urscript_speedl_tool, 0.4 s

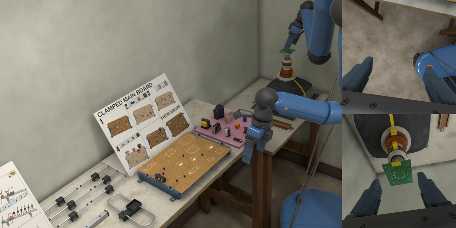R 558 807 1954, -28 92 26, -68 0 -74, 68. L 193 849 1083, -20 98 -1, 63 14 76, 94. Base. Camera 1174, -6 51 86, 99 12 0

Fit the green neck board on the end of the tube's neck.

speedl(in_tool([0.116, 0.003, -0.048, -0.01, -0.64, 0.00]), a=5) # right
rq_move(71) # right
speedl(in_tool([0.000, 0.000, 0.000, 0.00, 0.00, 0.00]), a=5) # left
rq_move(0) # left
set_base([0.000, 0.000, 0.000])
